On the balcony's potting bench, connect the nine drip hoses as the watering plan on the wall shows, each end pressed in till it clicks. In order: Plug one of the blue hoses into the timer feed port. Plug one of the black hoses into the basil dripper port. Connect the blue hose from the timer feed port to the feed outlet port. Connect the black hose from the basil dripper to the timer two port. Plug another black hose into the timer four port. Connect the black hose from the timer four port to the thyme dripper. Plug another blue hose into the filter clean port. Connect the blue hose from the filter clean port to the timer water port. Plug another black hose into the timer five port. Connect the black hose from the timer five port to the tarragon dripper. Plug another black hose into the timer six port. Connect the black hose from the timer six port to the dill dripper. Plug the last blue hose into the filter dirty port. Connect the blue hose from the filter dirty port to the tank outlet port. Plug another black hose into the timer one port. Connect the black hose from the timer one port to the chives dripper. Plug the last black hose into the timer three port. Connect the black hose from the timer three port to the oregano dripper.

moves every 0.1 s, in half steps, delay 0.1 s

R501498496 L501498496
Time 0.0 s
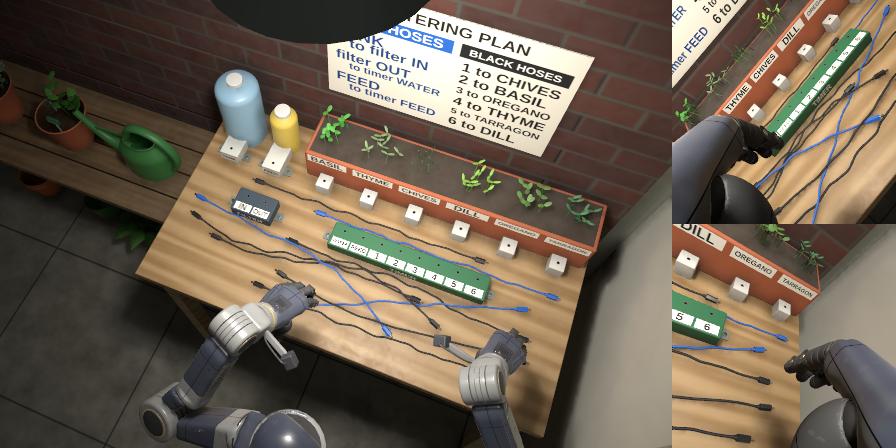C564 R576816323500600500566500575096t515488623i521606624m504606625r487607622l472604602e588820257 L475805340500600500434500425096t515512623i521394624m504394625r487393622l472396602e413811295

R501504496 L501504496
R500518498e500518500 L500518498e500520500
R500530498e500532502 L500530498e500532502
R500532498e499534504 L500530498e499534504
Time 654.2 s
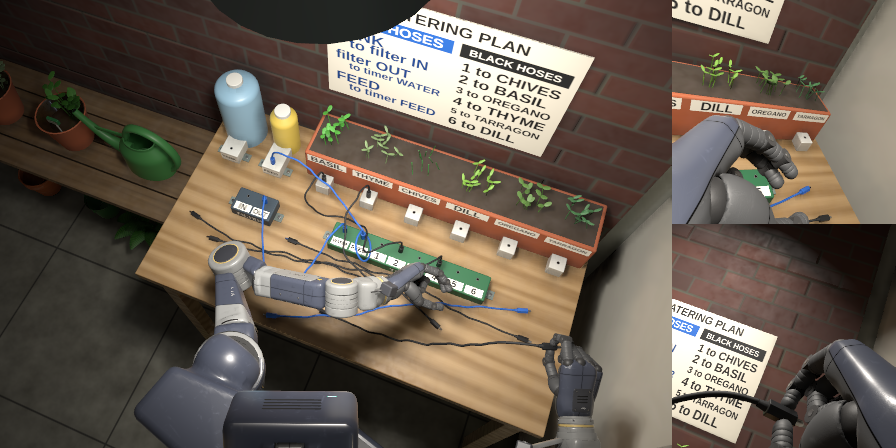C564 R596776321490546588518414547001t517535606i518557608m506545563r490543556l478542551e577844235 L553811355579552466461498408028t515475625i523432625m506432625r490460566l479461559e438819375

hold
hold
hold
hold
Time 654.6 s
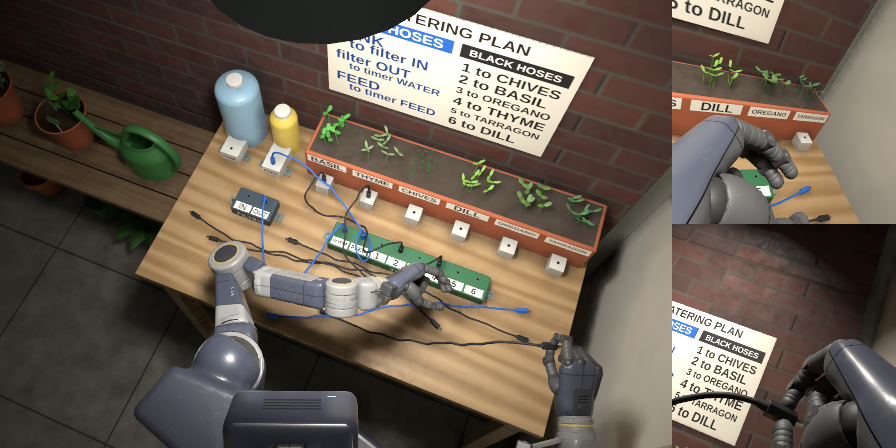C564 R596776321490546588518413547001t517535606i518557608m506545563r490543556l478542551e577844235 L553811355579552466461498408028t515475625i523432625m506432625r490460566l479461559e438819375

hold
hold
R503482490504508499500
R507462481509514495500
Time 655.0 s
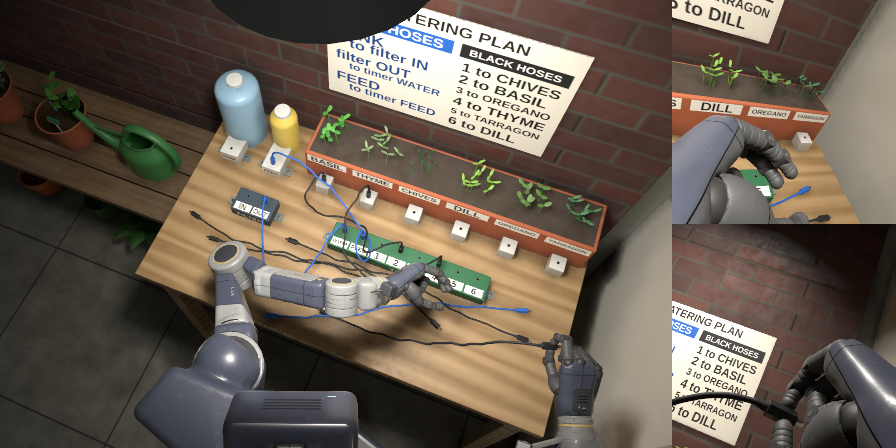C564 R596776321490546588518414547001t517535606i518557608m506545563r490543556l478542551e577844235 L553811355579552466461498408028t515475625i523432625m506432625r490460566l479461559e438819375

R510450475509518493500e516484488
R512444474511520494500e520480487
R512444474513522494500e520482491
R512446476513522494500e519482495
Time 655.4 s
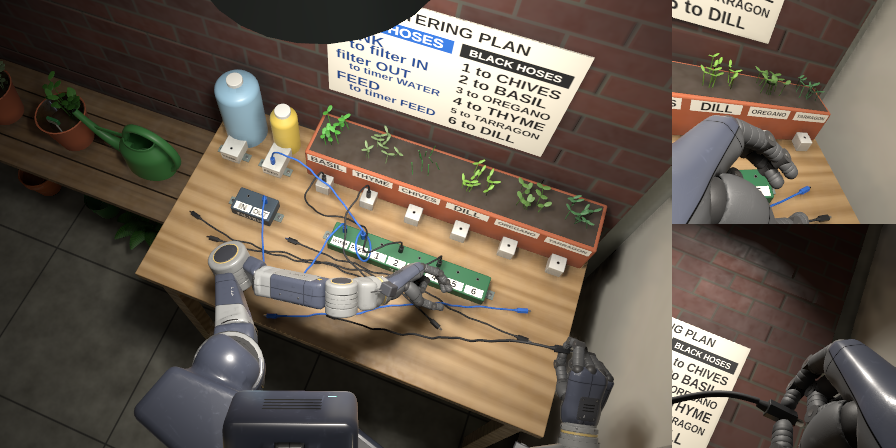C564 R599766317503539592520410538001t517535606i518557608m506545563r490543556l478542551e580841233 L553811354579552466461498408028t515475625i523432625m506432625r490460566l479461559e438819375

R509454479509518493500e516482498
R507466483507512495500e512486500
R502480490504506499500
hold
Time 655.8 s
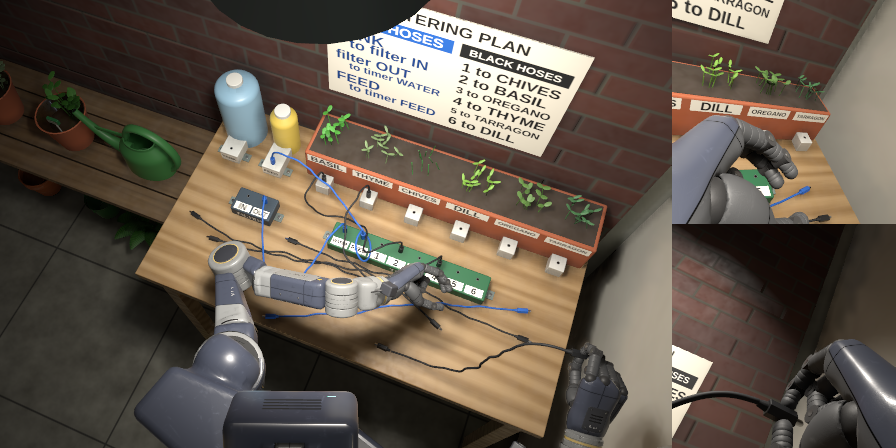C564 R603756312517532593521406529001t517535606i518557608m506545563r490543556l478542551e584837232 L553811355579552466461498408028t515475625i523432625m506432625r490460566l479461559e438819375

hold
hold
R498500500
hold
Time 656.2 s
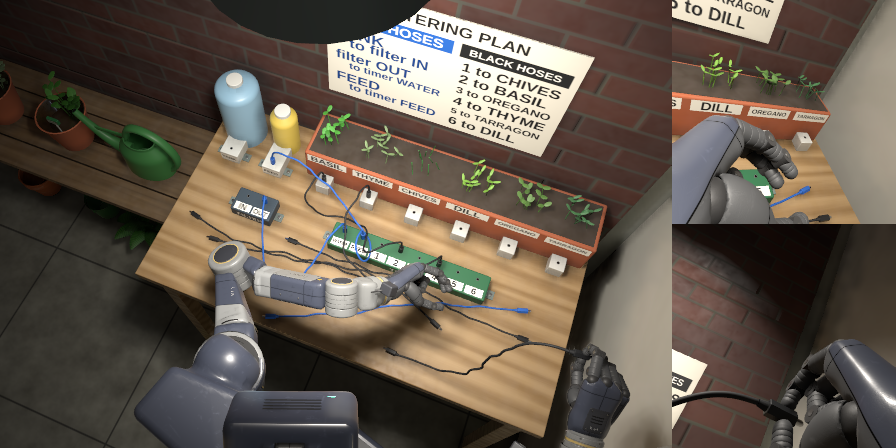C564 R603755312518532593521406528001t517535606i518557608m506545563r490543556l478542551e584837232 L553811355579552466461498408028t515475625i523432625m506432625r490460566l479461559e438819375

hold
hold
hold
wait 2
R495516507493496507500
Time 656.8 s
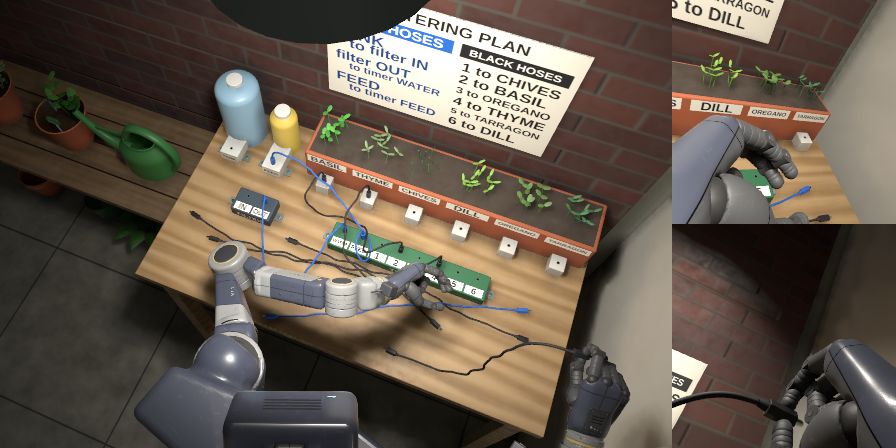C564 R603755312518532593521406528001t517535606i518557608m506545563r490543556l478542551e584837232 L553811355579552466461498408028t515475625i523432625m506432625r490460566l479461559e438819375

R495534517488492514500
R494546523483490520500
R494552525479488521500
R494552525479488521500
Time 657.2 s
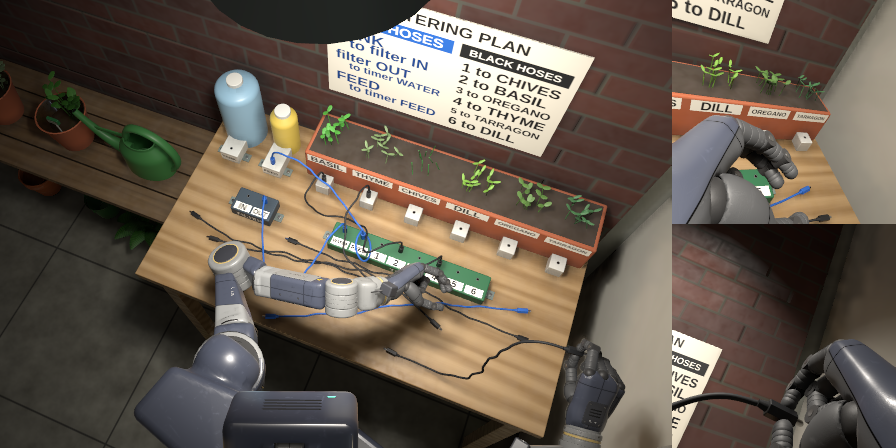C564 R602764316508543590529413539001t517535606i518557608m506545563r490543556l478542551e584837232 L553811355579552466461498408028t515475625i523432625m506432625r490460566l479461559e438819375

R494554525478488523500
R494554527478488523500
R494554527481488521500e504494501
R494554525481488521500
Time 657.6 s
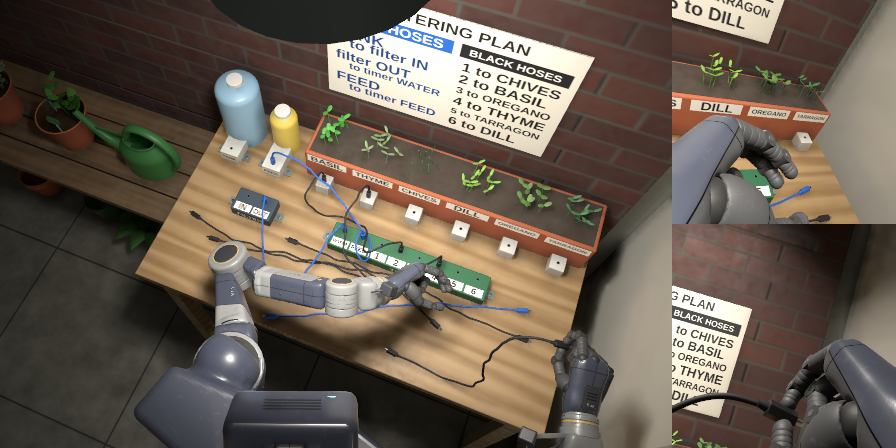C564 R601775322493556583538425554001t517535606i518557608m506545563r490543556l478542551e584837233 L553811355579552466461498408028t515475625i523432625m506432625r490460566l479461559e438819375

R494554523479488521500
R492554525479488521500
R492556525481490521500
R491556521481490521500
